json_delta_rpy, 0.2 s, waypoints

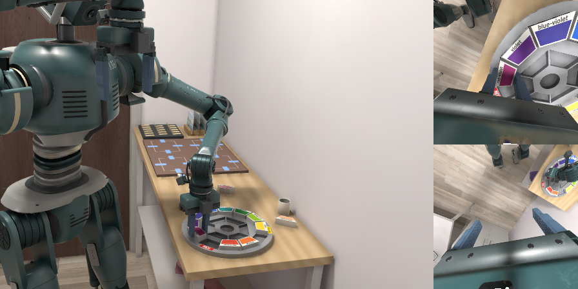R 336 -105 503, 0 0 -100, 0 100 0, 110. L 312 217 35, 0 -1 -100, 42 91 -1, 33. Base. Camera 940 -722 683, -50 81 -32, 83 55 7

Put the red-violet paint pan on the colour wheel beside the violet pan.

{"right": {"position": {"x": 0.1, "y": 0.0, "z": 0.1}}, "left": {"position": {"x": 0.0, "y": -0.1, "z": -2.0}, "rotation": {"roll": 0.0, "pitch": -0.1, "yaw": 0.0}, "grip": 0.26}}
